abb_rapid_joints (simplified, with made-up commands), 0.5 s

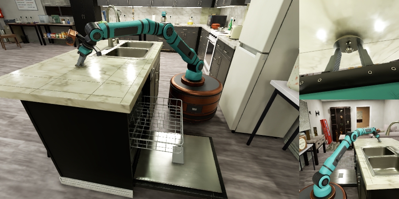R joints -3 48 44 -24 62 46, 1186 -30 835, 45 -34 -83, 60 80 0, 42. Camera 1331 1000 1131, -48 -71 -52, -83 55 2
MoveAbsJ [-2.5,47.9,44.3,-23.8,61.9,45.9], v10, fine, tool0;
g_MoveTo 42.2;

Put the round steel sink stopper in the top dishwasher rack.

MoveAbsJ [-2.5,48.0,43.9,-23.8,62.2,45.7], v10, fine, tool0;
g_MoveTo 0.0;
